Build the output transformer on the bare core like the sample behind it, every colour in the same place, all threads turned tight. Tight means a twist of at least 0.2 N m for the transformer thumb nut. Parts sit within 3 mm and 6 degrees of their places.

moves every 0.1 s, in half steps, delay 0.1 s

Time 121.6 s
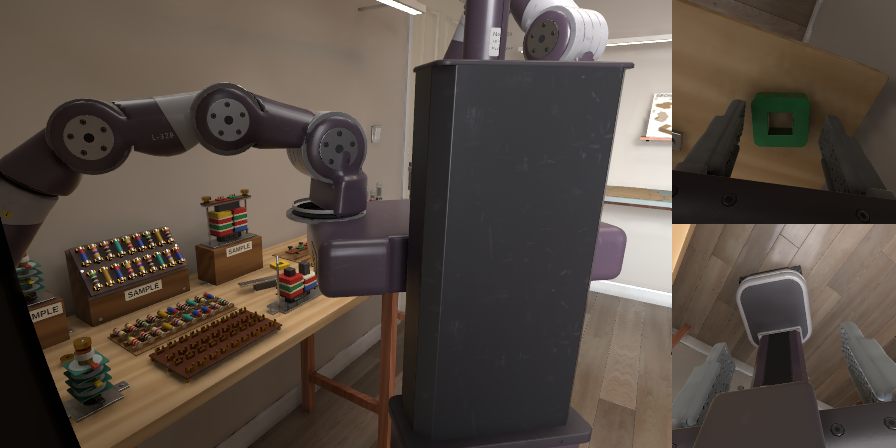C515 R557548493500600500599500515094e579439452 L383615367501600501451501413064e424503384

hold
hold
L503500501
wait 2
L501498502
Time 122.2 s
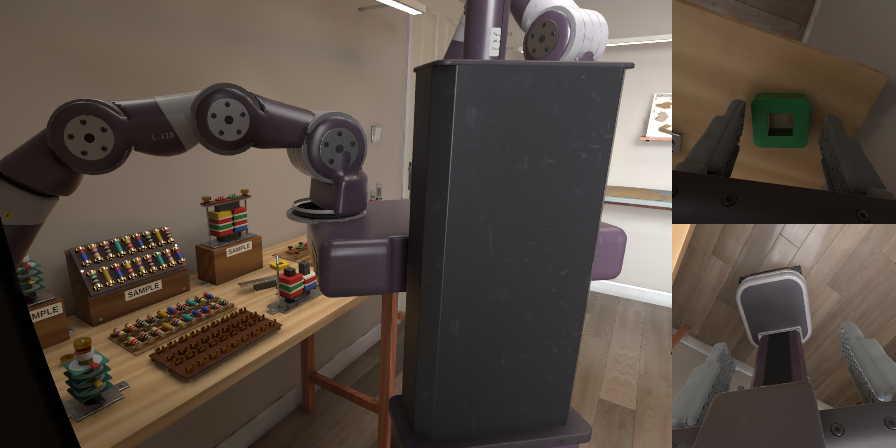C515 R557548493500600500599500515094e579439452 L383615367501600500451501413064e424503384

hold
L501498502500498500500
L503498501498494501500
L504498503499490503500
L504500503501484502500
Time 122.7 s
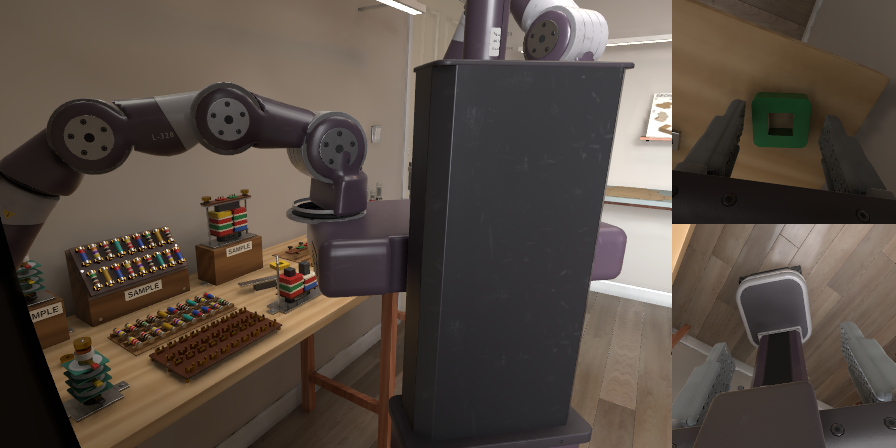C515 R557548493500600500599500515094e579439452 L383615368500600500454500411064e424503384

L504500503500480500500
L504498503500482500500
L504498503500488500500
hold
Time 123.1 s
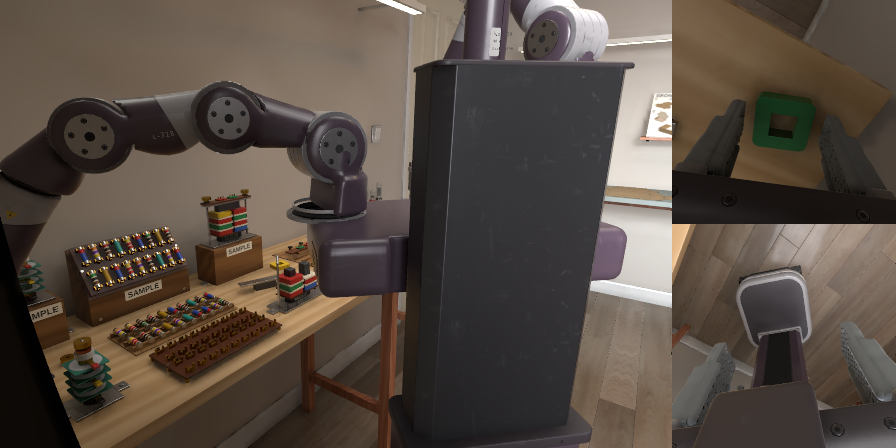C515 R557548493500600500599500515094e579439452 L383616368500600500466500406064e424503385

hold
hold
L500502500500498500500
L500506500
L503508501
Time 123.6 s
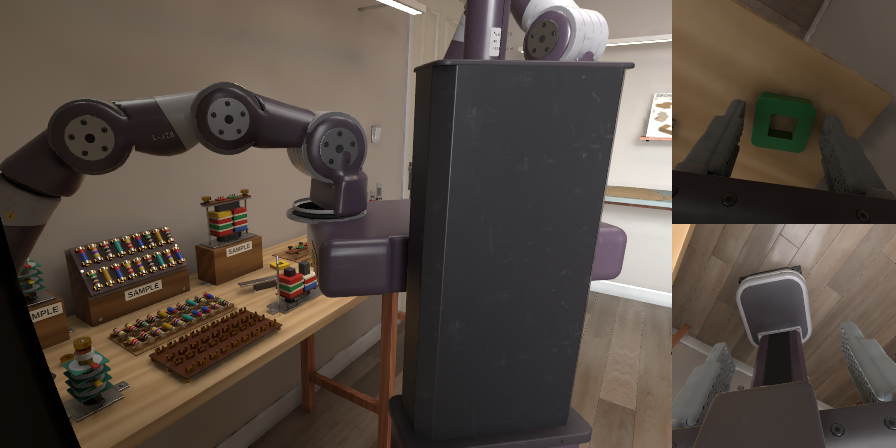C515 R557548493500600500599500515094e579439452 L383616368500600500468500405064e424504385

L503510501
L503510501
L502508499
L502508499
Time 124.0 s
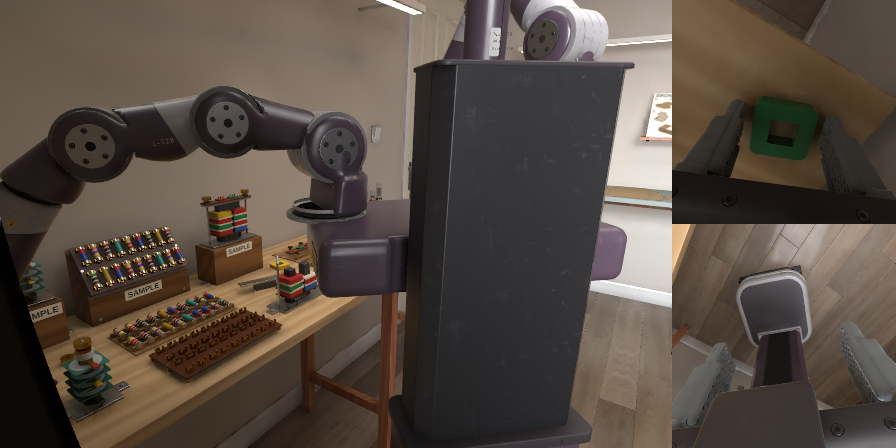C515 R557548493500600500599500515094e579439452 L383619368500600500468500405064e424506384

L501508502
hold
hold
L502498499498500501477
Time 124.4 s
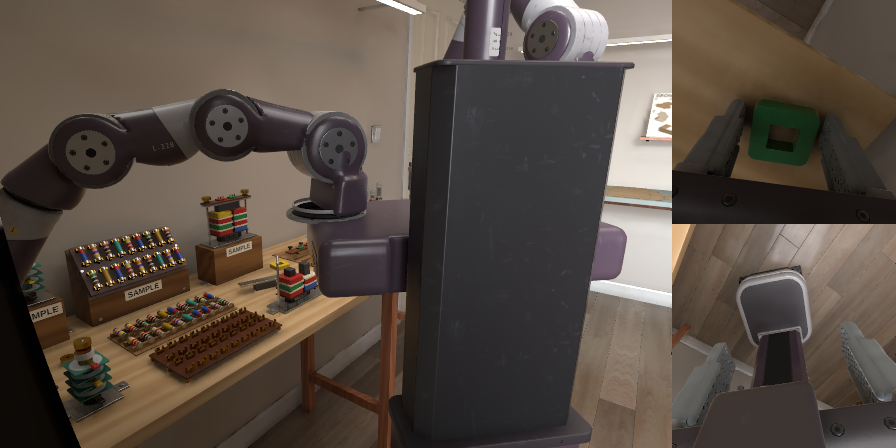C515 R557548493500600500599500515094e579439452 L383620368500600500468500405064e424508384

hold
hold
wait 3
L503482501
L504462503503500501500
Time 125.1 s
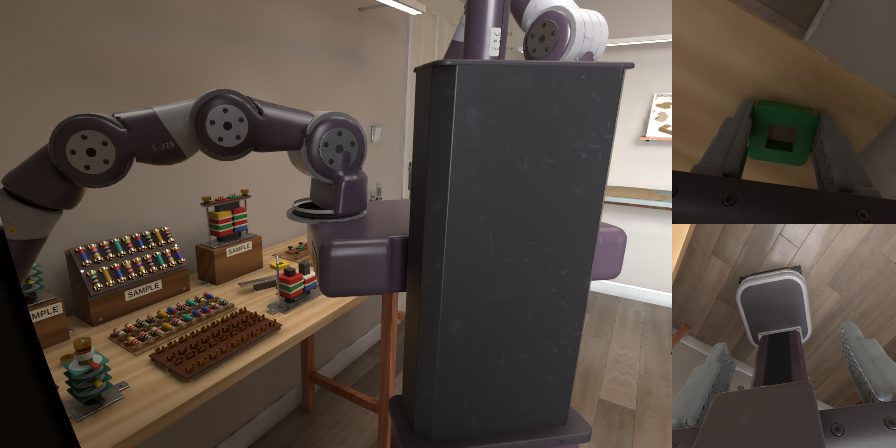C515 R557548493500600500599500515094e579439452 L383620368500600500468500405051e424508385

L509438513502504499500
L517422525500508500500
L529416541500514500500
L537418557502520499500
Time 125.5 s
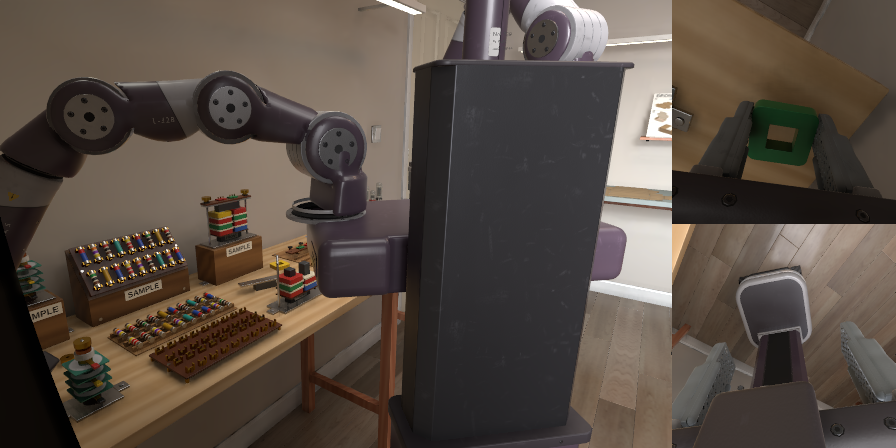C515 R557548493500600500599500515094e579439452 L385609371499600500465500406051e425495386

L541420564501522497500
L542422566501522497500
L545426569501524497500
Re500502500 L547434573501526497500e527424545
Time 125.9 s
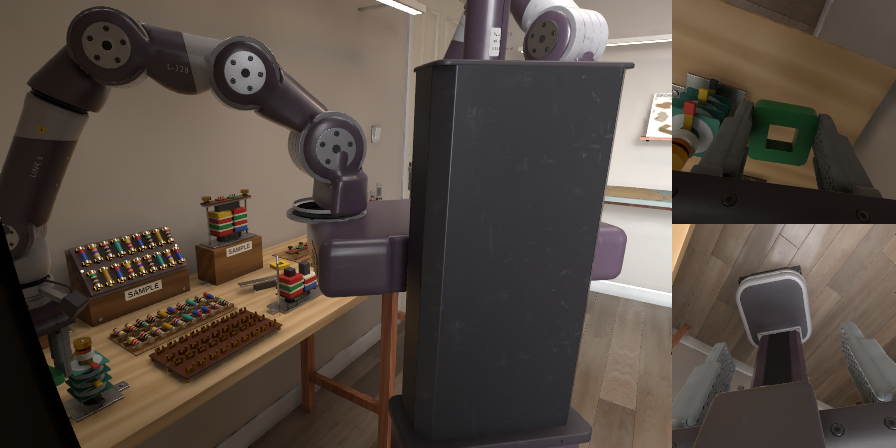C515 R557548493500600500599500515094e579439452 L392593382499600500453499412051e430475394

L551446580502530499500
L555460584502532499500
L558474590502532499500
L557486592502532499500
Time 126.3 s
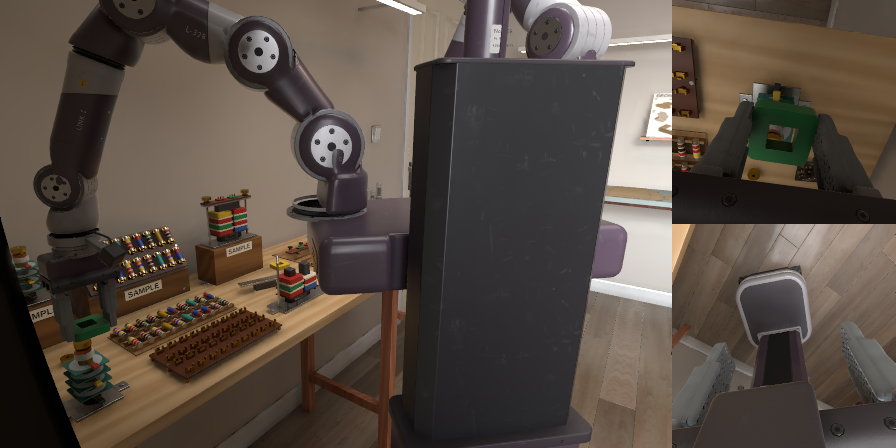C515 R557548493500600500599500515094e579439452 L403580400499600500434499425051e437460405

L559494591502532499500
L559496591502534499500
L559498591500534500500
L559498591500534500500
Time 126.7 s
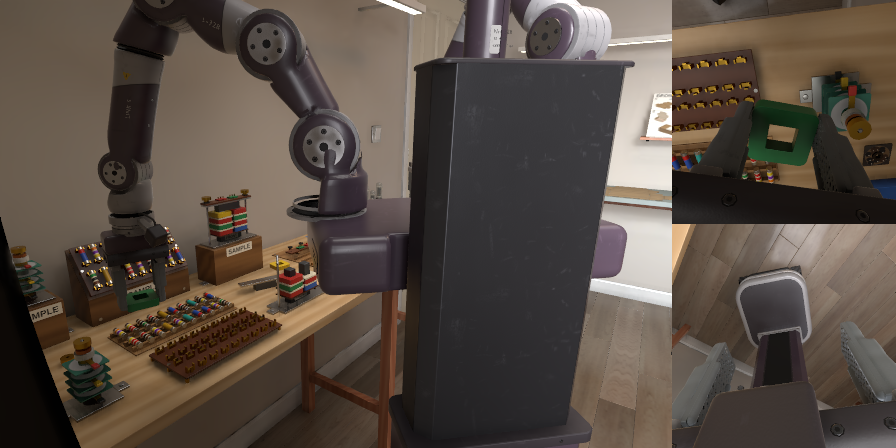C515 R557548494500600500599500515094e579439452 L414578418499600500419499441051e442455418

L559498591502534499500
L559498591502534499500
L557498592502534499500
L559498591501534497500
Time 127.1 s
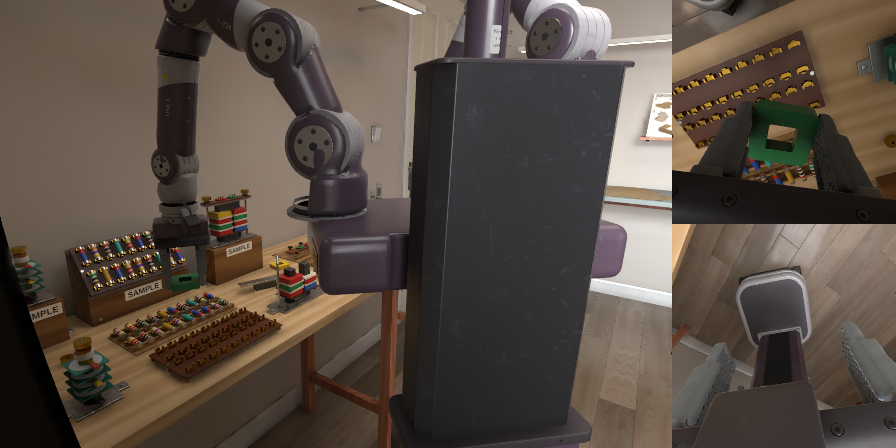C515 R557548494500600500599500515094e579439452 L428578441499600499406499466051e447453433

L559498591502532499500
L559498591502532499500
L559498591502534499500
L559498591502534499500
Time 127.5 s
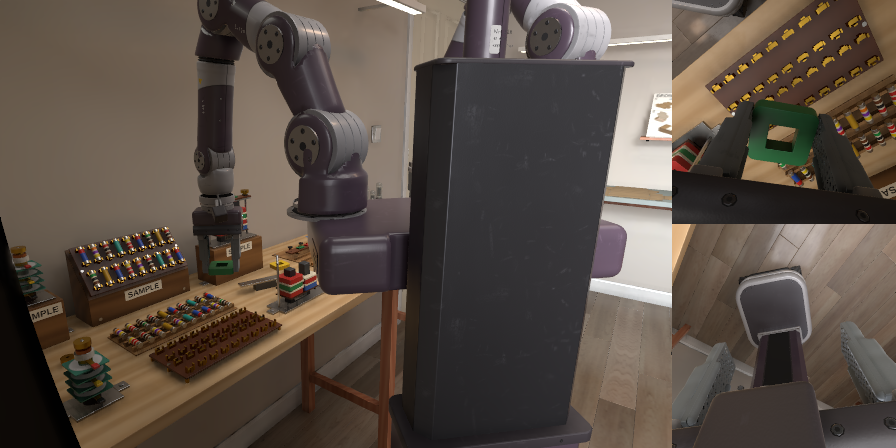C515 R557548494500600500599500515094e578439452 L440578461499600499400499490051e456453448

L557498592502534499500
L557498592502534499500
L559498591502534499500
L559498591502532499500
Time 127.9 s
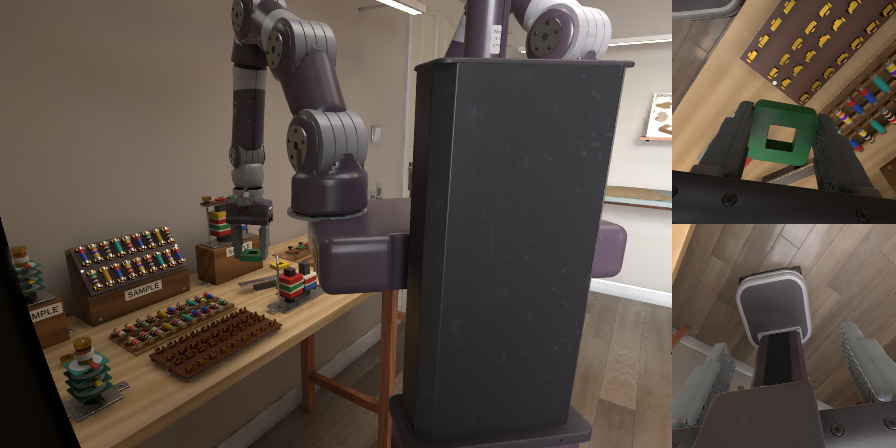C515 R557548494500600500599500515094e578439452 L452578481499600499401499516051e466455460

L557498592501532497500
L557498592501534497500
L557498592502534499500
L556500590502532499500
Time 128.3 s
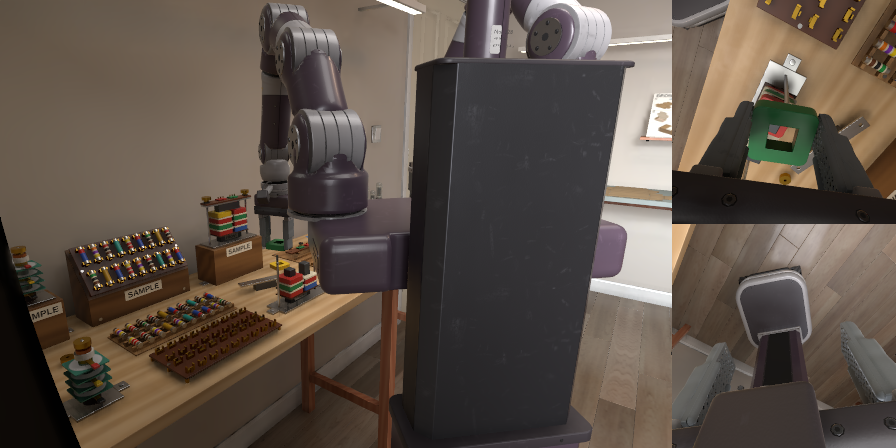C515 R558548494500600500599500515094e579439452 L464578501499600499408500540051e476459470

L549512576502528499500
L538528559504522498500
L524546535504514498500
L510556515
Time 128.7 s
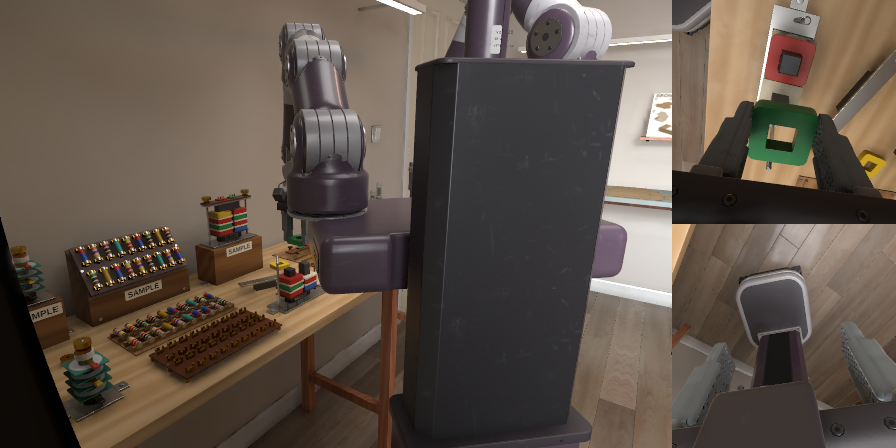C515 R558548494500600500599500515094e579439452 L474580516499600499417500556051e483466478

L502548504
L500534500
L501516497
hold
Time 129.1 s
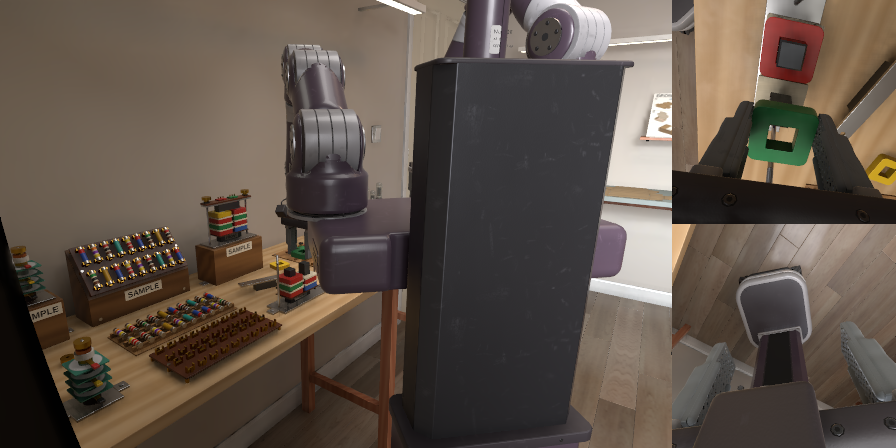C515 R558548494500600500599500515094e579439452 L476592520500600500420500560051e483474483

hold
hold
hold
L501498497
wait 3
L502502495
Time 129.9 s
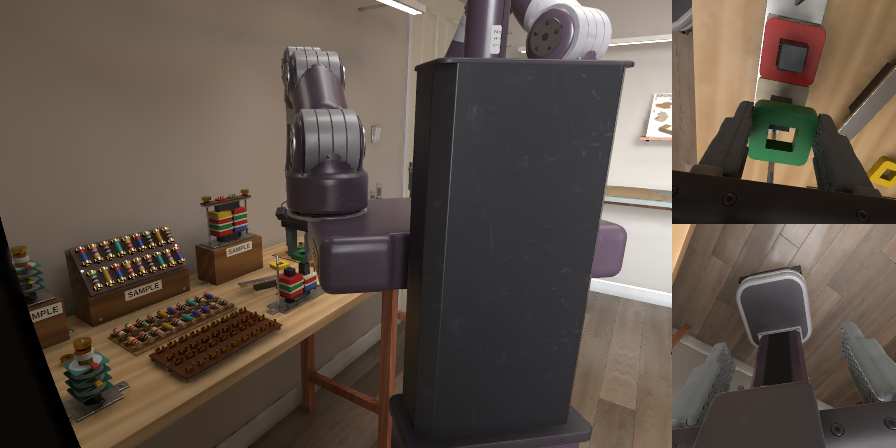C515 R558548494500600500599500515094e579439452 L476592520500600501420500560051e483475483

L504508494498502501500
L503512496
L501512497
L501514497
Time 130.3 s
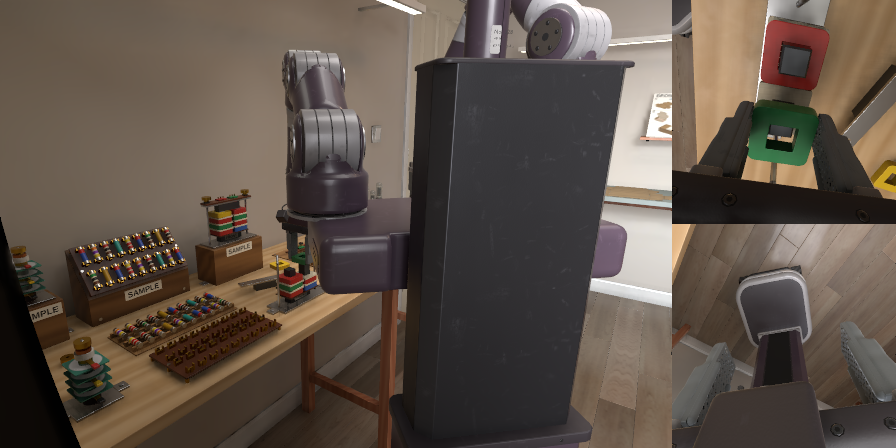C515 R558548494500600500599500515094e579439452 L476595519500600500420500560051e483476484

L501518497
L501528497
L502532499
L502526499
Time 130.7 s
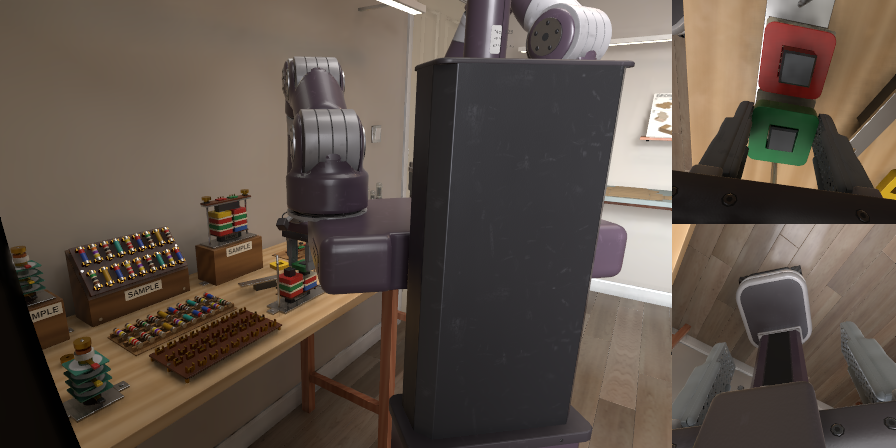C515 R558548494500600500599500515094e579439452 L476600519500600500420500560051e483480485

L501516497
L501506497
hold
hold
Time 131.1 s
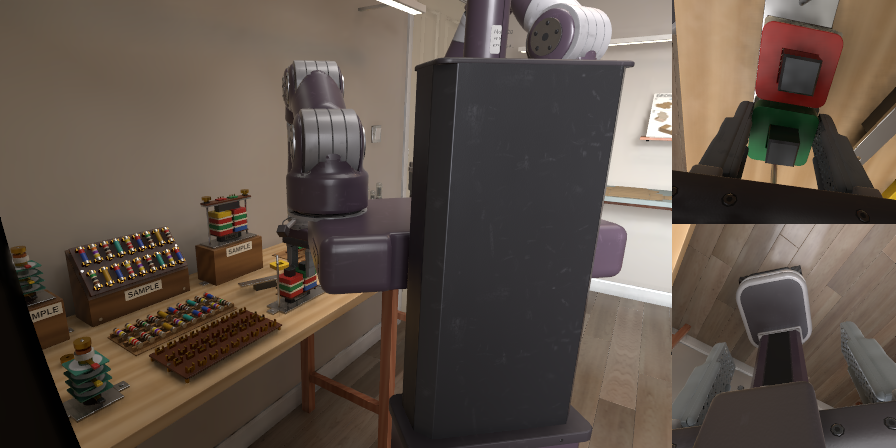C515 R558548494500600500599500515094e579439452 L476604519500600500420500560051e482484487

hold
L501498497500500500513
hold
hold
hold
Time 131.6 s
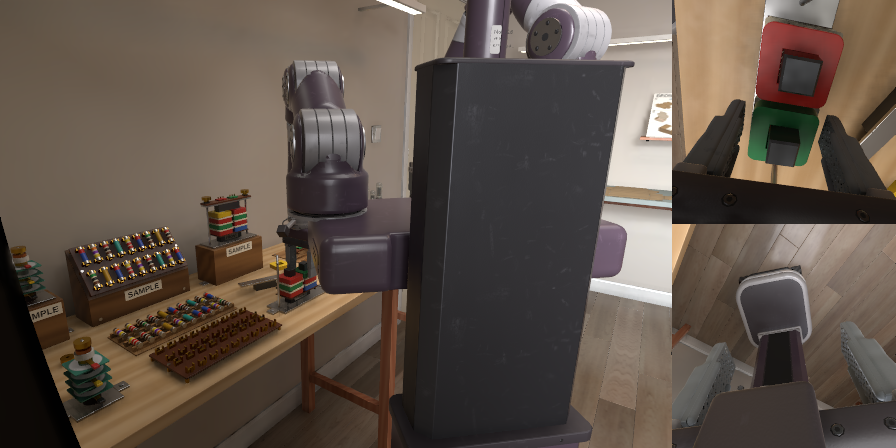C515 R558548494500600500599500515094e579439452 L476604519500600500420500560064e482484487

L501490497
L501474497
L502448499
L500424500
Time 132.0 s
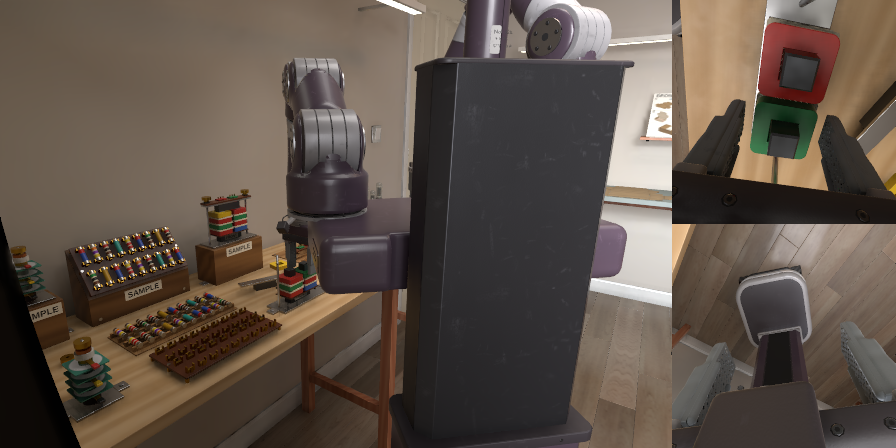C515 R558548494500600500599500515094e579439452 L476600519500600500420500560064e482482486

L501412497
L501410497
L502424499
L500448500
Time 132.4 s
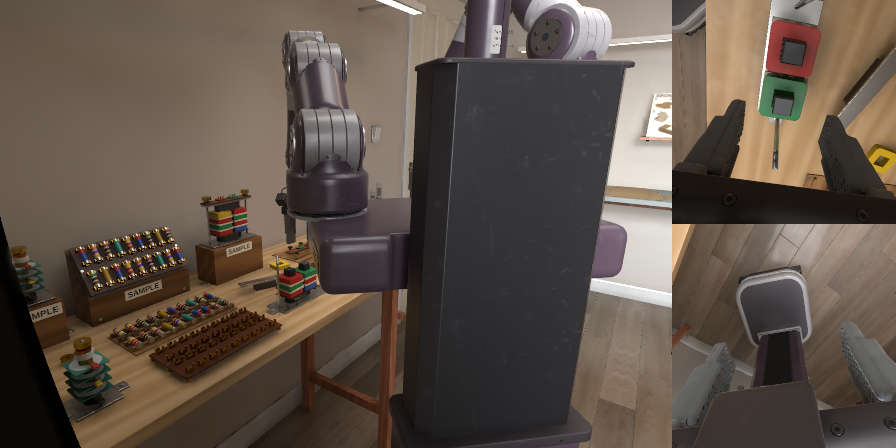C515 R558548494500600500599500515094e579439452 L476581519500600501420499560064e484468480

L499470498
hold
hold
L502498499
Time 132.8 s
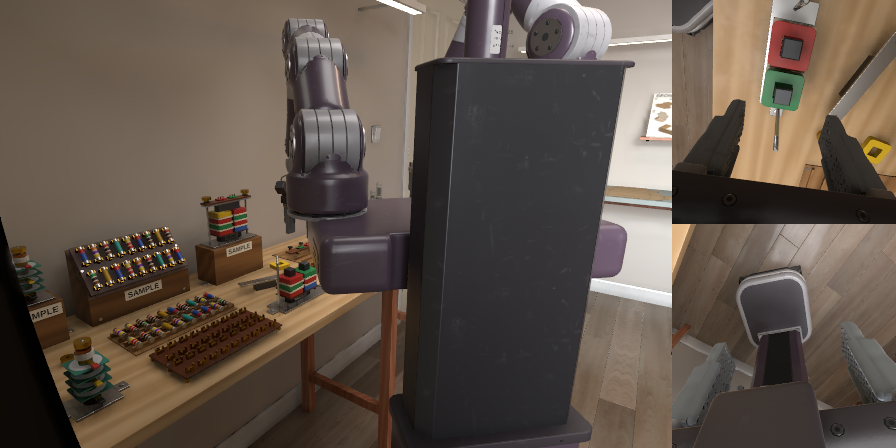C515 R558548494500600500599500515094e579439452 L476576519500600500420500560064e484463477

hold
B502499500
B507496500
B514492500
B522488500
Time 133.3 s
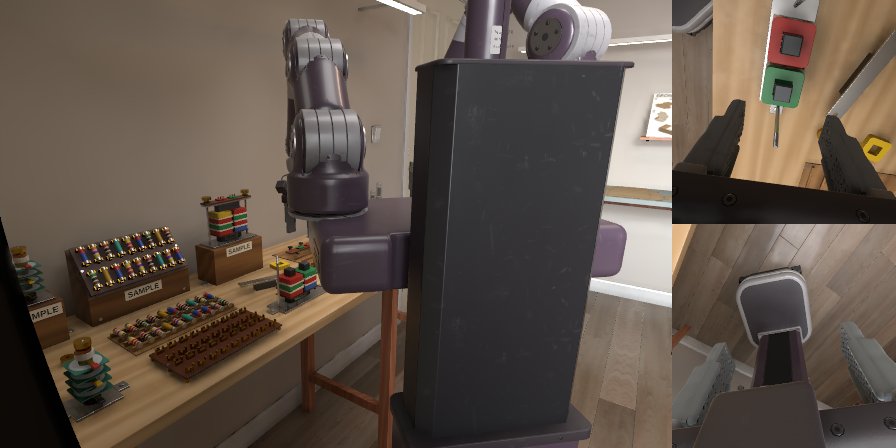C515 R558548495500600500599500515094e579439453 L477576520500600500420500560064e485463478

B530484501
B537480501
B542477500
B547474500
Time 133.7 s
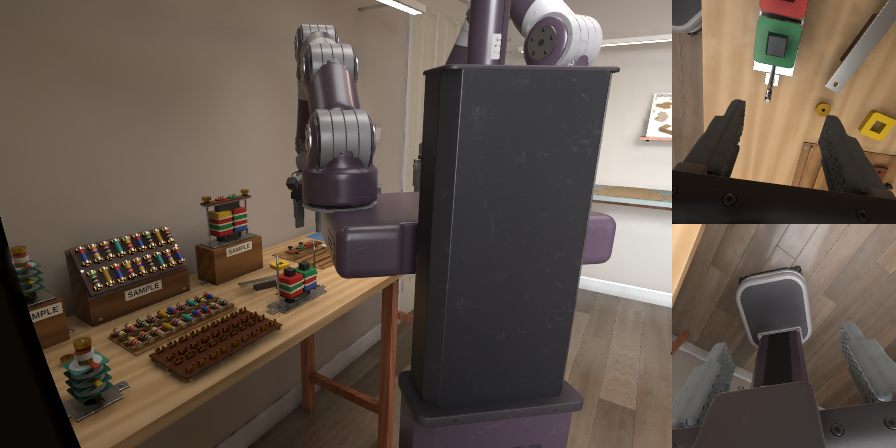C515 R563548511500600500599500515094e584439467 L482576536500600500420500560064e489463491

B552472501
B556470501
B558468501
B560467501
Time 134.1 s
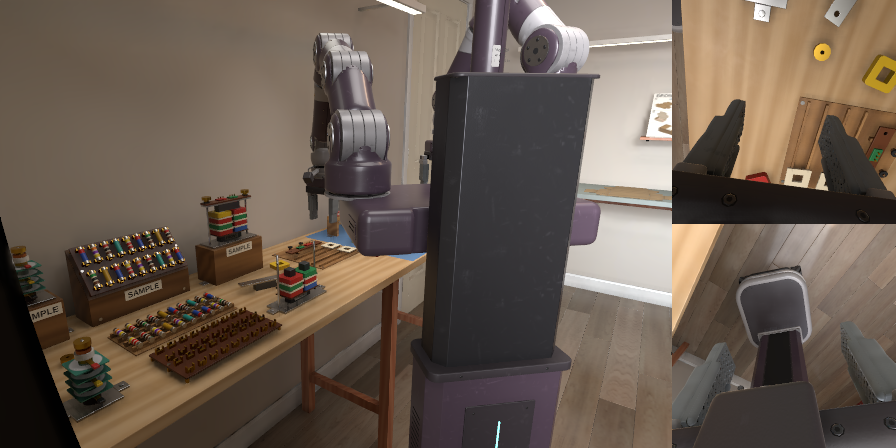C515 R572548536500600500599500516094e592439491 L491576561500600500420500560064e498463515

B561467501
B561467500
B559468500
B557469501
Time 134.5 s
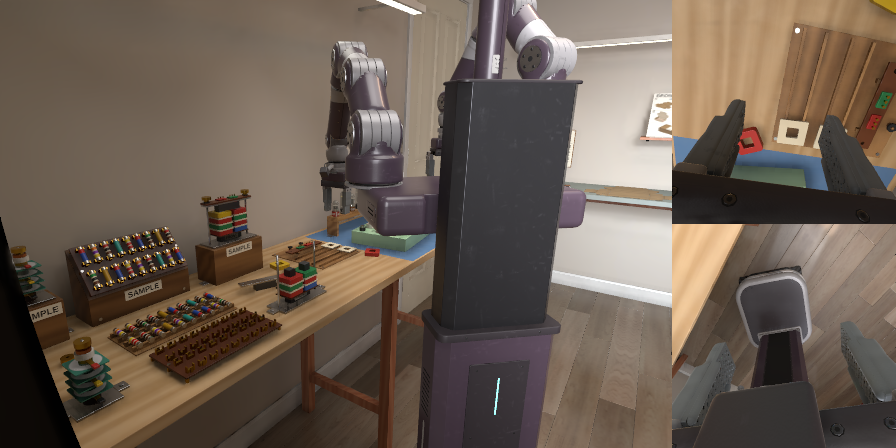C515 R583548565500600500599500516094e602439520 L501576590500600500420500560064e508463544

B554470501
B550473501
B545476501
B539478500
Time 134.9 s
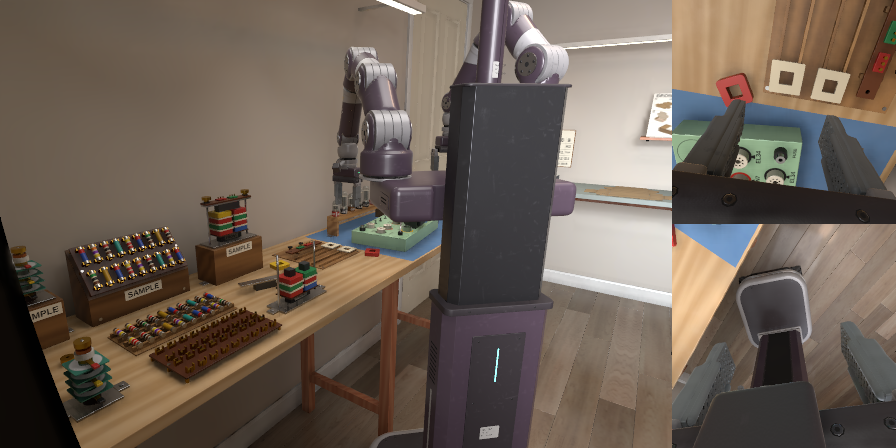C515 R591548590500600500599500516094e612439545 L510576614500600500420500560064e517463569

B533482500
B527486500
B519490500
B511493500
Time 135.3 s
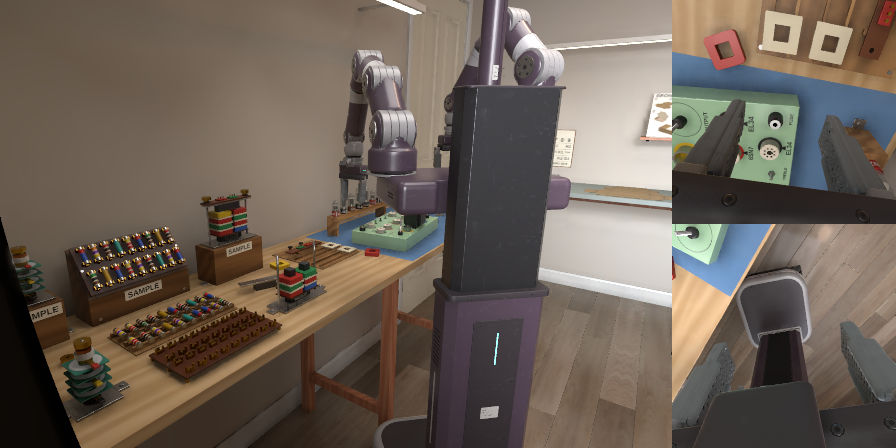C515 R597548605500600500599500516094e617439561 L515576629500600500420500560064e523463585

hold
hold
hold
hold
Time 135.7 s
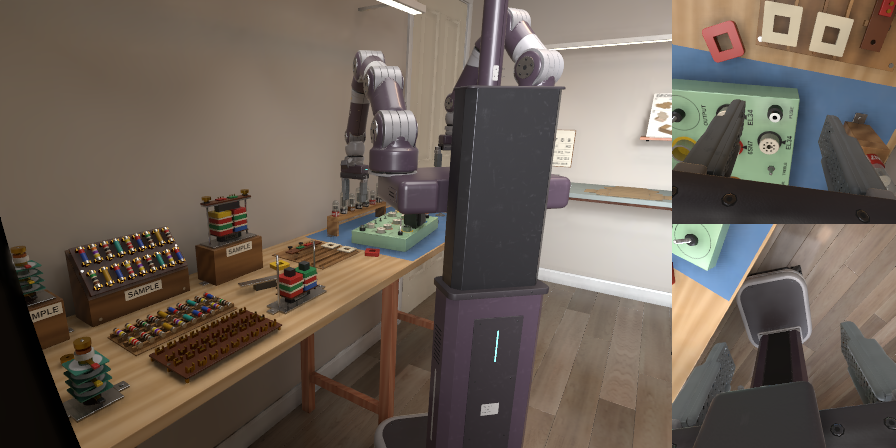C515 R597548606500600500599500516094e619439564 L516576630500600500420500560064e524463588

hold
hold
hold
hold
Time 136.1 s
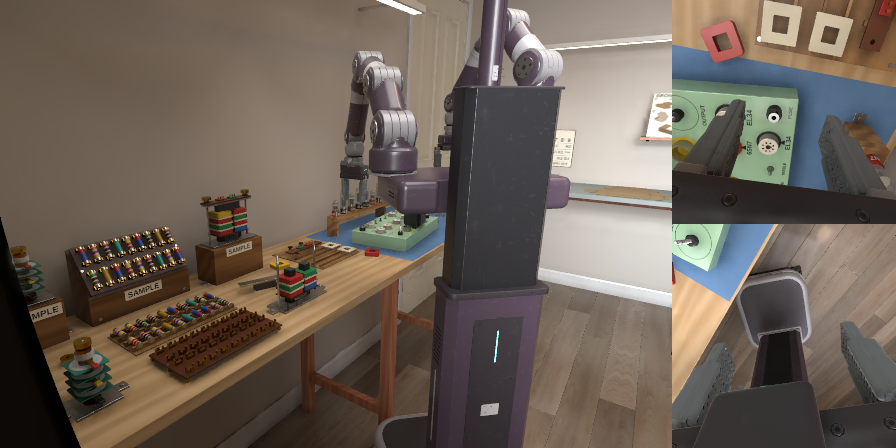C515 R597548607500600500599500516094e618439565 L515576631500600500420500560064e524463589

hold
hold
L498512492
L495528485
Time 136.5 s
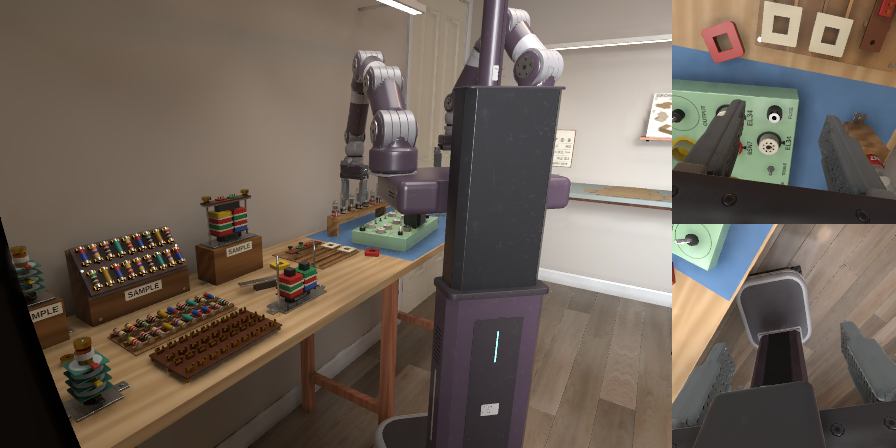C515 R597548606500600500599500516094e618439565 L515576631500600500420500560064e524463589

L490546476500498500500
L486560467
L484568463500498500500
L485572461
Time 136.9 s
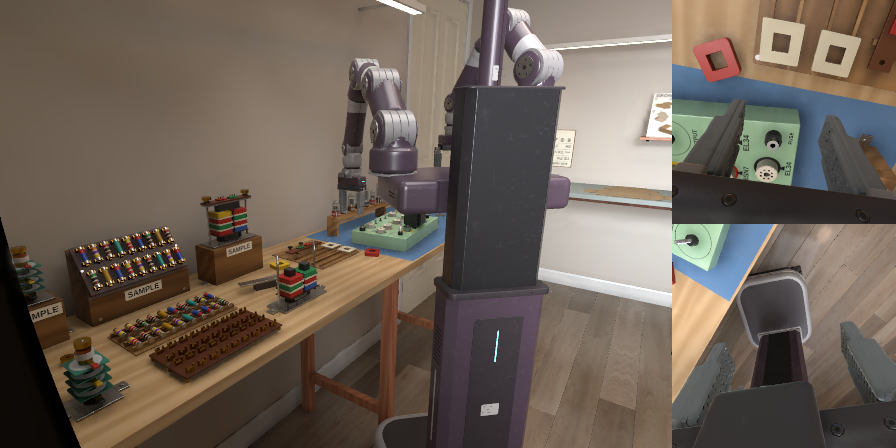C515 R597548606500600500599500516094e618439565 L513588625500600499419500559064e521468591

L486572462502498499500
L484570463503496501500
L484566463
L488560468
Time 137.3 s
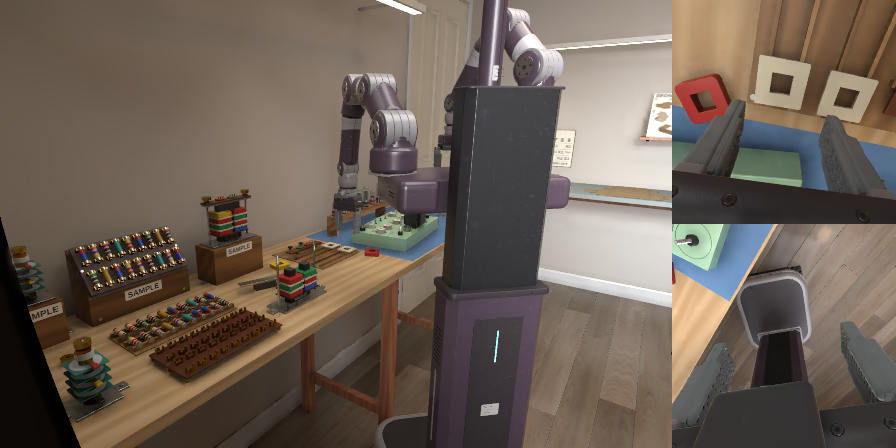C515 R597548606500600500599500516094e618439565 L509604617500600500418500557064e516479594

L490544476500498500500
L494528483
L498512492
hold
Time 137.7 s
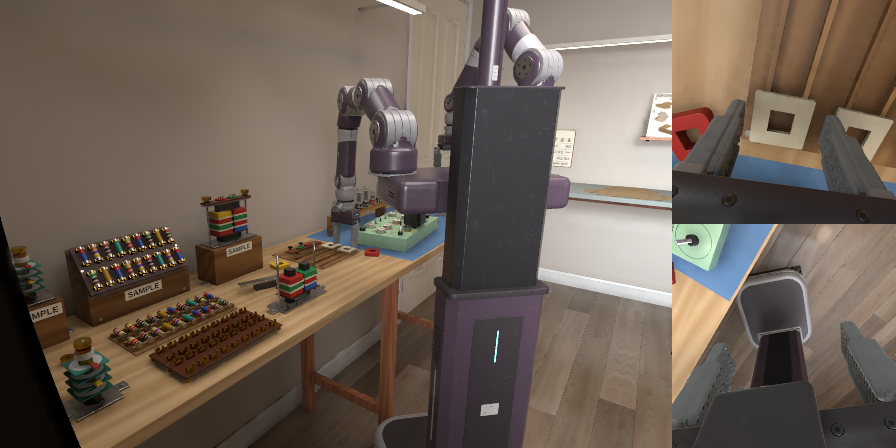C515 R597548606500600500599500516094e618439565 L507614612500600500417501556064e513488595

hold
hold
L502502499
L502508499501502502500
L502510499
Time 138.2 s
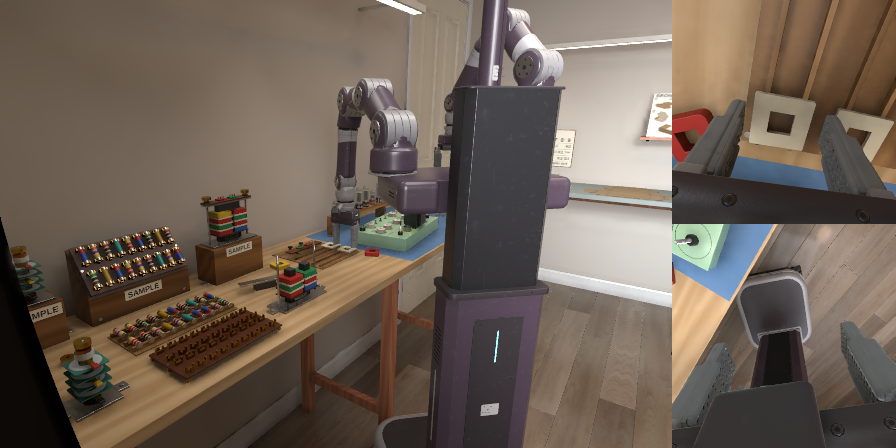C515 R597548606500600500599500516094e618439565 L507614613500600500417500556064e513488596

L504510498
L504508498
L502508499
L500510500
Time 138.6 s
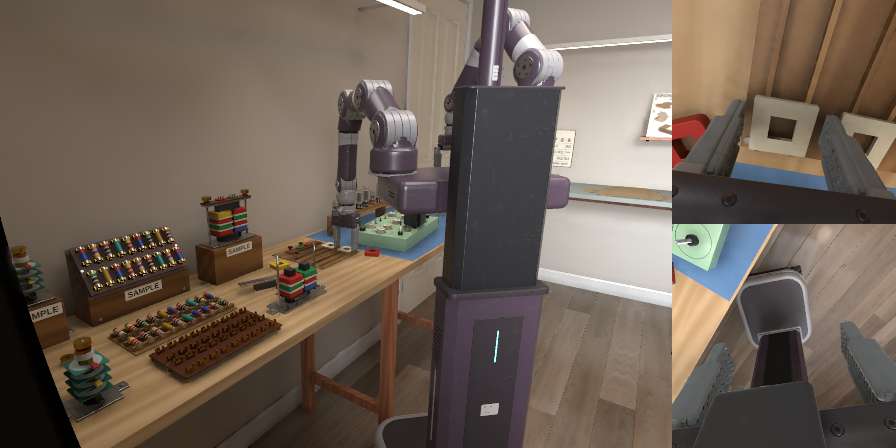C515 R597548606500600500599500516094e618439565 L507616613499600500418500557064e513491596

L500508500
L502504499
hold
L501498497
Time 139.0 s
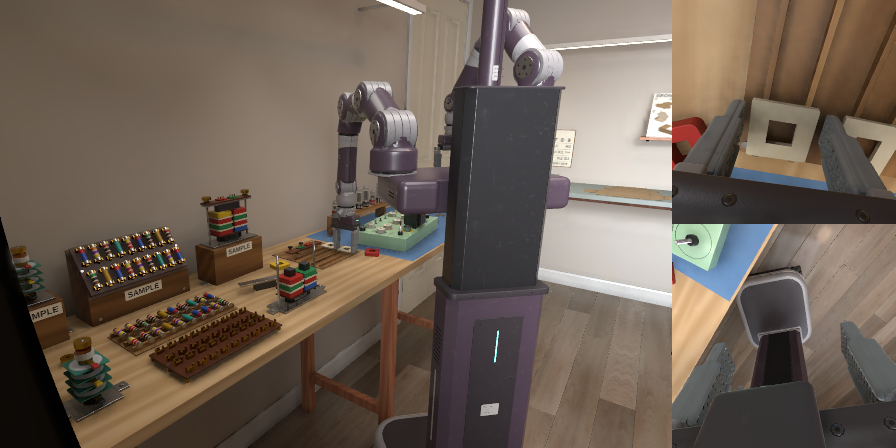C515 R597548606500600500599500516094e618439565 L507619613499600500418500557064e513493597

L501498497500500500479
hold
hold
hold
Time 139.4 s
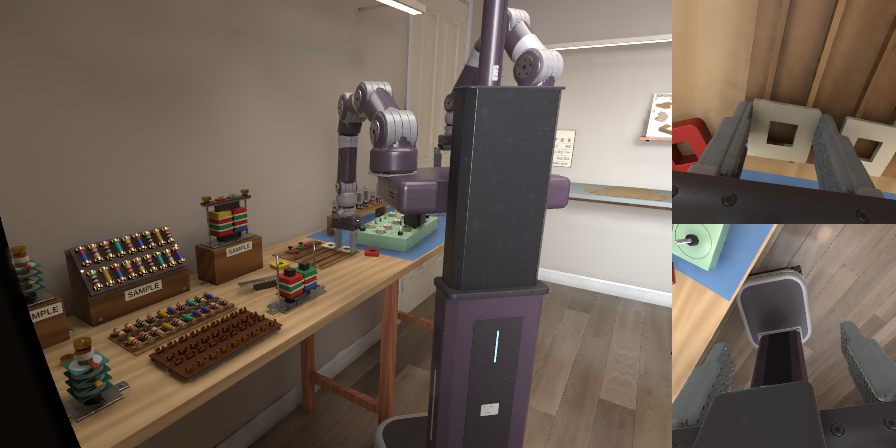C515 R597548606500600500599500516094e618439565 L507619613499600500418500557053e513493597

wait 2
L501482497
L500464496
L496448484
L490438467499500498500
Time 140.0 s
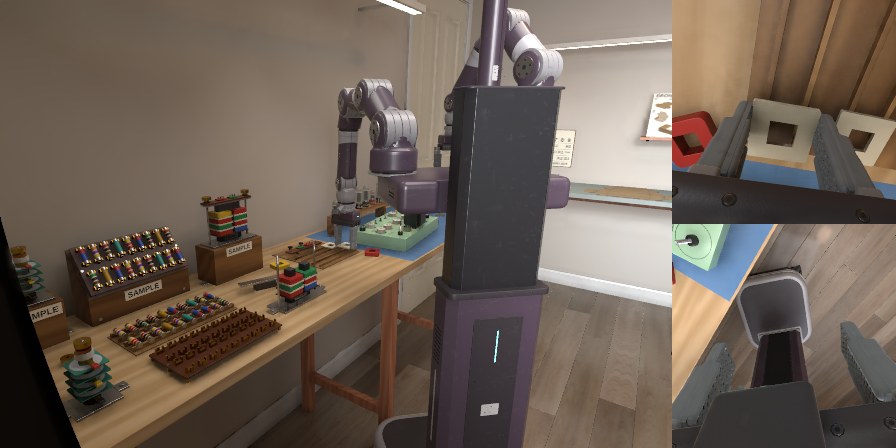C515 R597548606500600500599500516094e618439565 L507613612499600500418499557053e513489596

L481442440
L475450419500502500500
L472454409
L472456407
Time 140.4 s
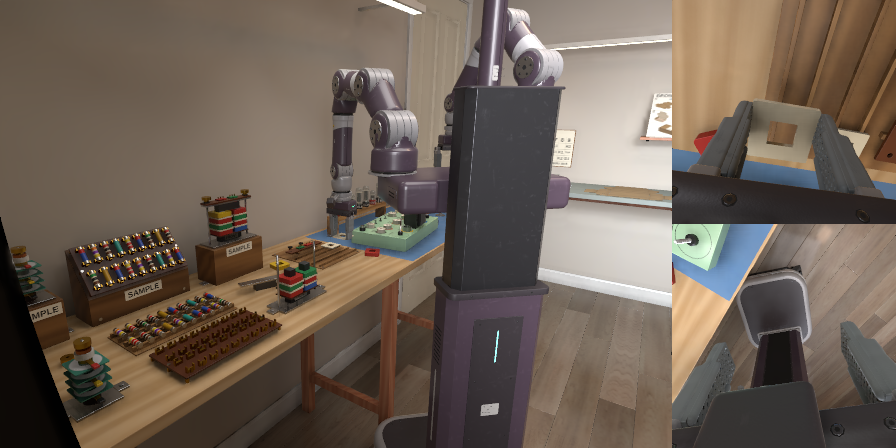C515 R597548606500600500599500516094e618439565 L503601598500600501418499558053e509476588

Re500498500 L472458409e472458427
L471456410497502499500
L472456409
L472456409
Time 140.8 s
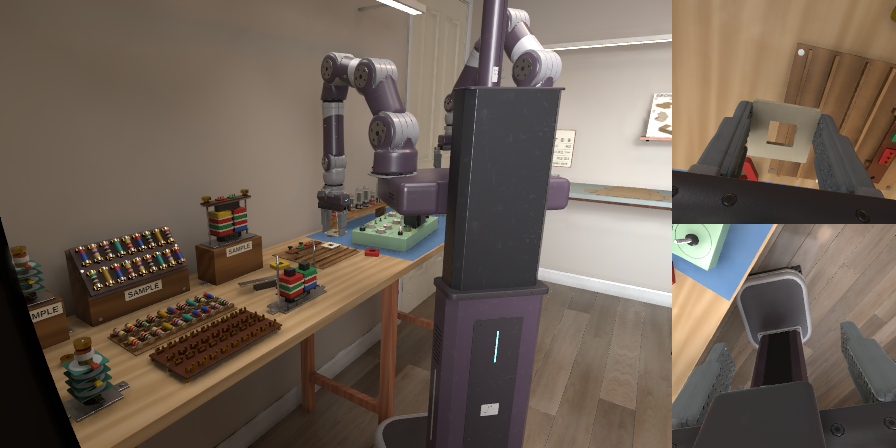C515 R597548606500600500599500516094e618439565 L496592579500600501419499559053e502466574

Re500498500 L470454412e502462401
L470454412e506460401
L472454411499502498500e506460405
L471456410e507462411
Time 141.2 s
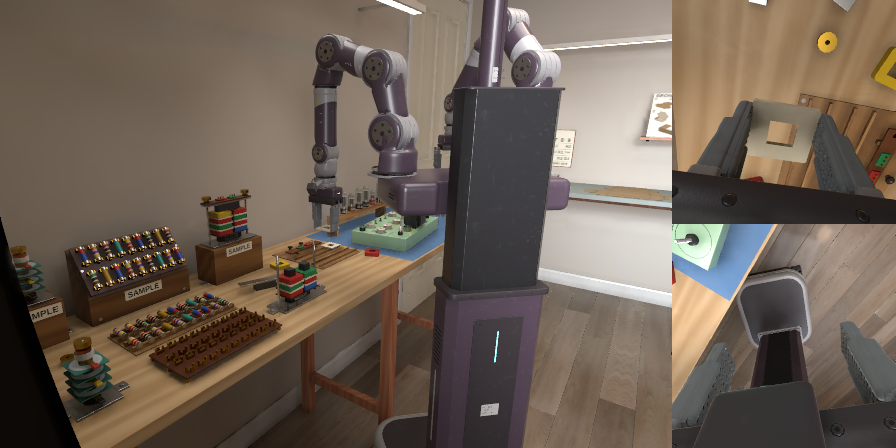C515 R597548606500600500599500516094e618439565 L490583559500600500419500559053e499457555

L470464408e505470420
L471472405
L472482402
L470492403498502501500
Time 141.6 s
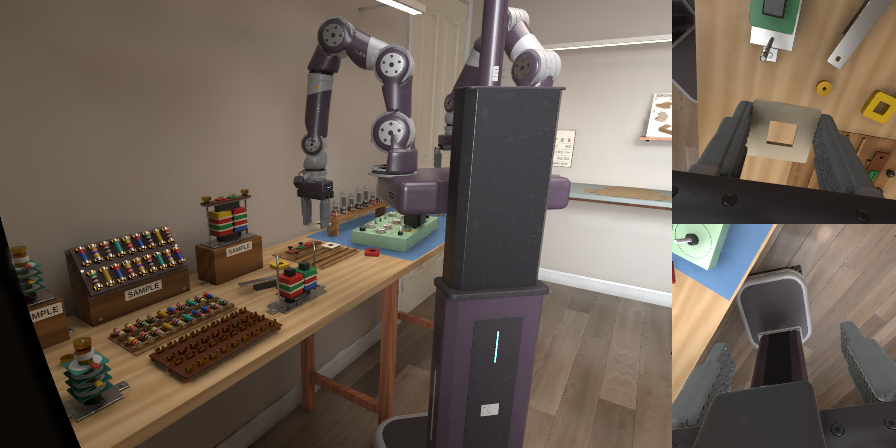C515 R597548606500600500599500516094e618439565 L483576539501600501420500559053e501451536

L474498417
L480502434
L488512457
L495518480
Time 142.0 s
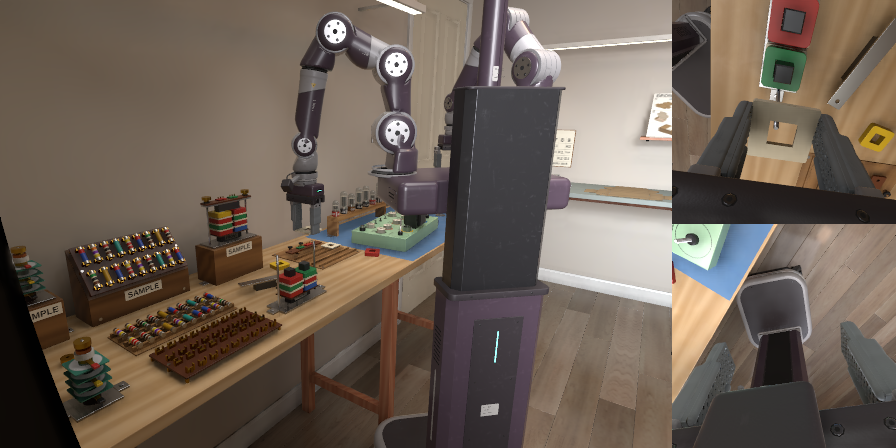C515 R597548606500600500599500516094e618439565 L477576523500600501420500560053e499451524

L499512494
hold
hold
hold
L498512496
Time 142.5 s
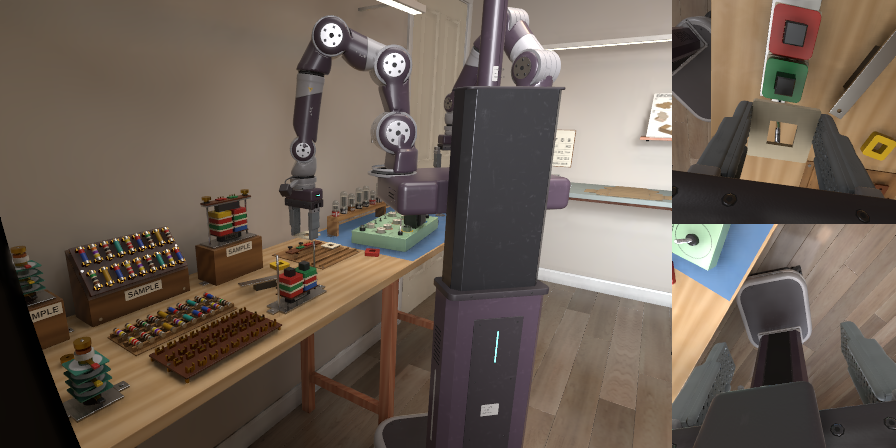C515 R597548606500600500599500516094e618439565 L477578521500600501420500560053e496453523

L496530493
L493544490
L492552488498500501500
Re500498500 L493552490e471548492
